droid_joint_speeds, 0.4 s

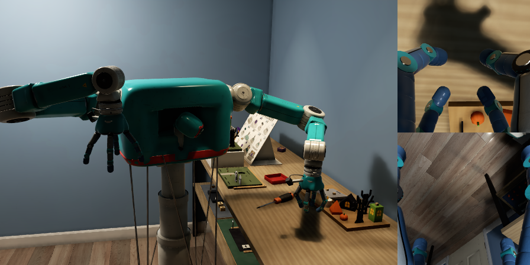R joints 72 75 -47 118 104 -103 -11, 381 -298 364, 0 1 -100, 29 96 1, 126, tips 0 -73 123, 72 0 123, 0 72 123, -72 0 123. L joints 31 70 -46 110 70 -82 76, 378 389 98, -2 1 -100, -83 -56 1, 46, tips 0 29 123, 30 0 123, 0 -30 123, -30 0 123. Torso joints 556. Base. Camera 1315 -452 658, -89 38 -23, 39 92 0

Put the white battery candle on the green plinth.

[0.00, 0.00, 0.00, 0.00, 0.00, 0.00, 0.00, 0.00, 0.000, 0.000, 0.000, 0.000, 0.000, 0.000, 0.000, 0.000, 0.000, 0.000, 0.000, 0.000, -0.70, 0.79, 0.23, 0.09, 0.33, 0.70, -0.54, 0.64, 0.000, 0.000, 0.000, 0.000, 0.000, 0.000, 0.000, 0.000, 0.000, 0.000, 0.000, 0.000, 0.000, 0.000, 0.000, 0.000]
